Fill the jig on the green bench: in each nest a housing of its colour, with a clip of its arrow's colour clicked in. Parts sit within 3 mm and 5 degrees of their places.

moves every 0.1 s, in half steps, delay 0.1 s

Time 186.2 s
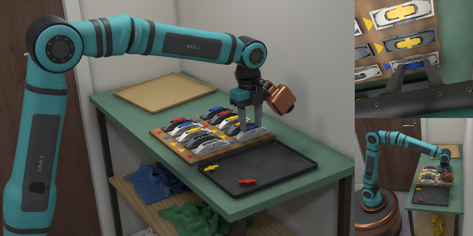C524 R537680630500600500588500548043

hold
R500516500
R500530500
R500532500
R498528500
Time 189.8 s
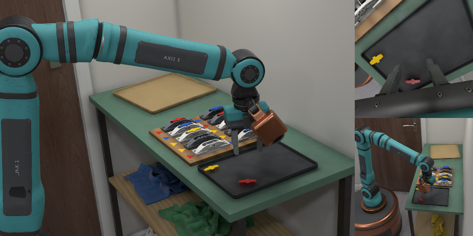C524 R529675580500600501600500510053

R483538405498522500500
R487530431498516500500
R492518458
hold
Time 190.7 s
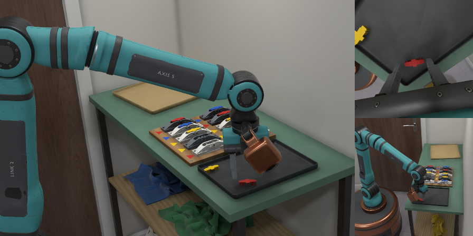C524 R527682563500600500600500497053

R498520500
R498518500
R498510500
hold
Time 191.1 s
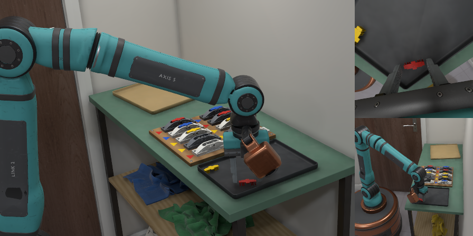C524 R527685563500600500600500496053

hold
R498498500500500498460
R498498500500500498460
R498498500500500500460
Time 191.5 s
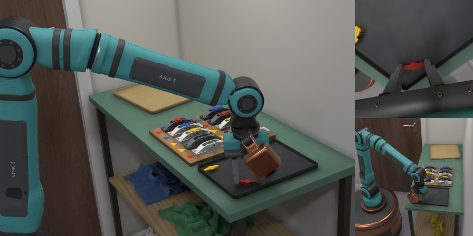C524 R527686563500600500600500496043

R498498500500500500490
R498498500500500500490
R498498502500500500490
hold
hold
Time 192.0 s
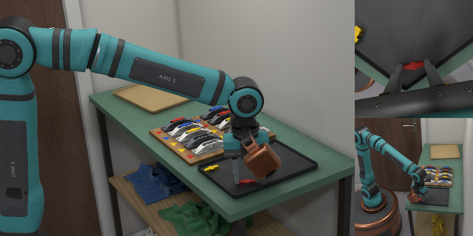C524 R527686563500600500600500496043

R498498500
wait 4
R496470504500498498500
R495442512500494498500
R485420531500486498500
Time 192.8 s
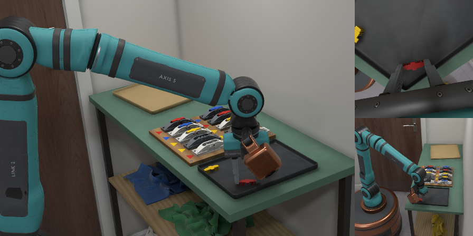C524 R527685563500600500600500496043

R475420553500480500500
R464432582500472500500
R455448602500468500500
R448468621500464500500
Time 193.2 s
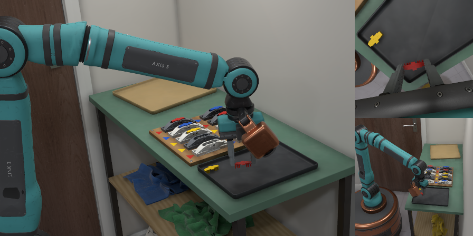C524 R524674570500600500600500506043

R442484631500462502500
R440500637502462502500
R440512635502462500500
R446522627502464500500
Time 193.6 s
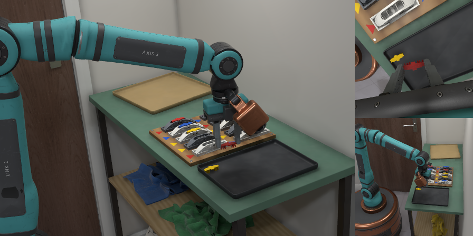C524 R516670589500600499597500525043

R449526613502466500500
R460524590502472500500
R469520566502478500500
R482512539
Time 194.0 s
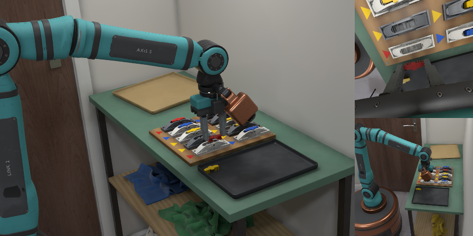C524 R508674608500600499590500543043

hold
hold
hold
hold
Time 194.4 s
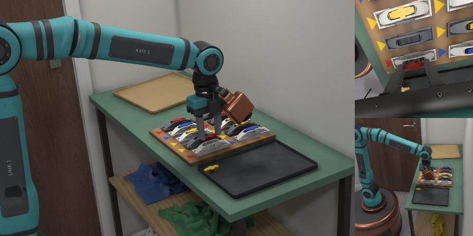C524 R506675613500600500588500548043

R498506500
R498512500
R498518500
R500518498
R500514498
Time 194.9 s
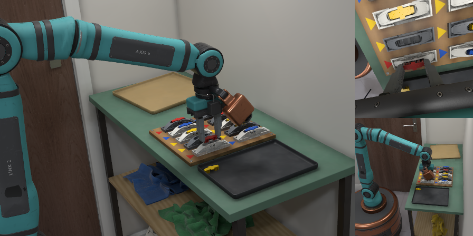C524 R506677613500600500588500548043

R498512498
R498506500
hold
hold
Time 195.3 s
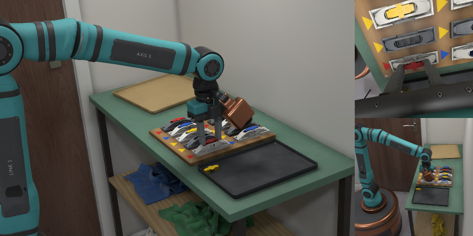C524 R506679613500600500588500548043

hold
R498516498
R498530498
R498534498
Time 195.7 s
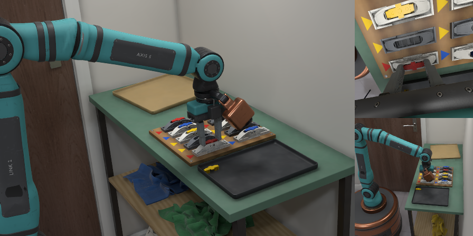C524 R506680613501600500588499548043

R498530500
R498510500
R498492500
R498488500
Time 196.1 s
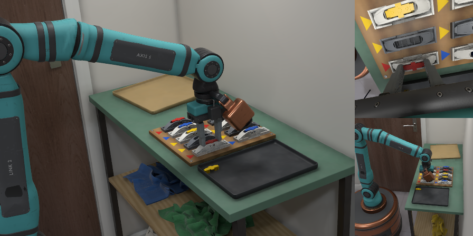C524 R506680613500600500588500548043

hold
hold
hold
hold
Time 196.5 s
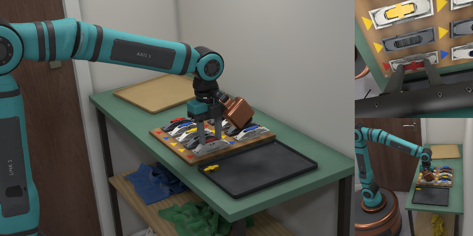C524 R506679613500600500588500548043

hold
R498500500
R498504500
R498506500
R498506500500500500510
hold
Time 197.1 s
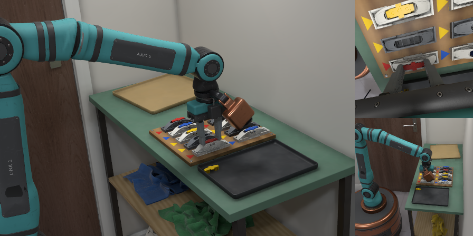C524 R506680613500600500588500548043

hold
hold
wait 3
R498484498500496500500
R498472496500490500500
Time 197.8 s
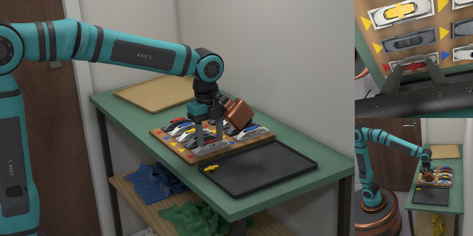C524 R506680613500600500588500548053

R498464490500478500500
R497464482500466500500
R499470474500452500500
R496476468500444500475
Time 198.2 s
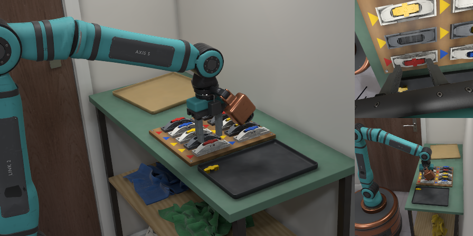C524 R506676612500600500583500556053

R496484462500436500500
R496490456500430500500
R496494450500426500500
R496496448500424500500
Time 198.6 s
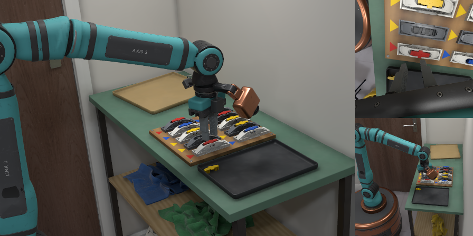C524 R505673606500600500561500580028

R495498444500422500500
R495498444500422500500
R495500444500422500500
R497502446500424500500
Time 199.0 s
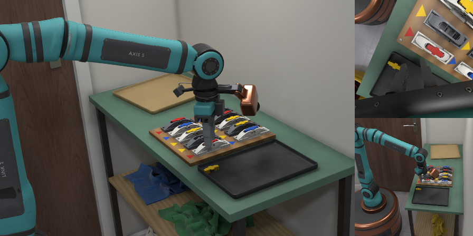C524 R505673598500600500523500597028

R496512450500426500500
R496524454500430500500
R496534458500434500500
R496540464500442500500
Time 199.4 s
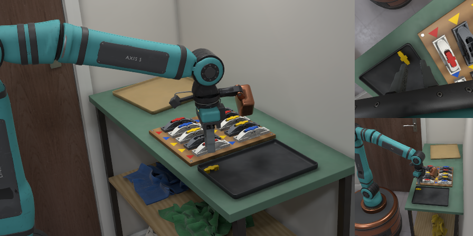C524 R505675590500600500482500598028

R497536472500452498500
R497528480500466498500
R497516488500478500500
R498506494500490500500
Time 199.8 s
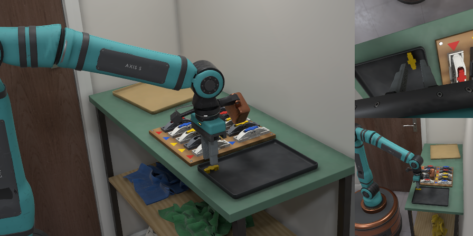C524 R504681585500600500455500589028

hold
hold
hold
R500508500
R500516500
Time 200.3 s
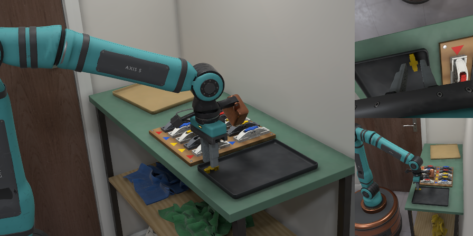C524 R504682584500600500451500587028

R498520500
R498516500
hold
hold
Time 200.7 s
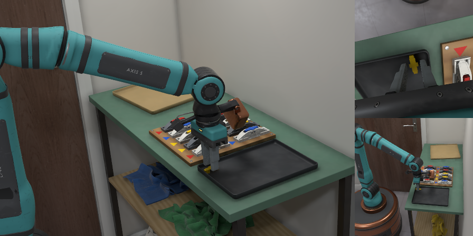C524 R504685585500600500451500587028

hold
R498498500500500500472
hold
hold
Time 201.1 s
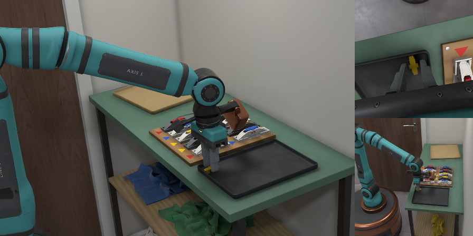C524 R504685585500600500451500587018

hold
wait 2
R498470502
R498442508
R495420524
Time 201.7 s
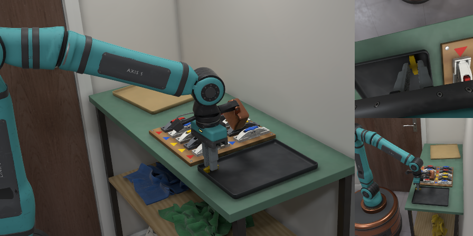C524 R504684585500600500451500587018

R492420542
R491434564500502500500
R490450581
R488468595
